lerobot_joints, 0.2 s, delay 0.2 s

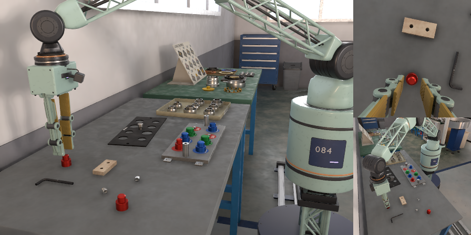R joints 51 59 55 0 67 34, 681 -793 868, -1 1 -100, 100 9 -1, 38. Torso joints 37. Base. Camera 1432 -188 1218, -91 -30 -29, -31 95 -1
{"j1.pos": 50.6, "j2.pos": 59.5, "j3.pos": 54.6, "j4.pos": -0.1, "j5.pos": 66.7, "j6.pos": 34.3, "grip.pos": 21, "t1.pos": 37.2, "forward.pos": 0.0, "left.pos": 0.0, "turn_left.pos": 0.0}

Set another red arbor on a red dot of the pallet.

{"j1.pos": 50.6, "j2.pos": 59.1, "j3.pos": 56.0, "j4.pos": 0.0, "j5.pos": 64.9, "j6.pos": 34.3, "grip.pos": 21, "t1.pos": 37.2, "forward.pos": 0.1, "left.pos": 0.0, "turn_left.pos": 0.0}
